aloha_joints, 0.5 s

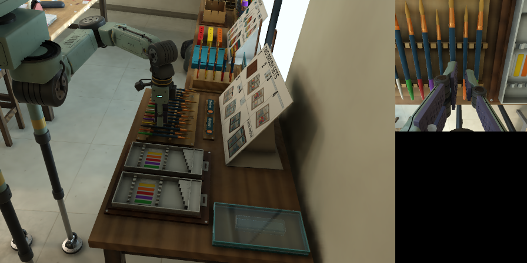R joints -89 93 78 133 -101 -97 -45, 542 132 868, 0 0 -100, 0 -100 0, 11. Torso joints 619. Base. Camera 661 -756 1517, 1 79 -61, 99 6 10
[-1.561, 1.621, 1.353, 2.322, -1.759, -1.692, -0.778, 0.09, 0.619, 0.000, 0.000, 0.000]

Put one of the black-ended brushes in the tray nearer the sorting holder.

[-1.588, 1.600, 1.383, 2.314, -1.718, -1.691, -0.738, 0.09, 0.619, 0.000, 0.000, 0.000]
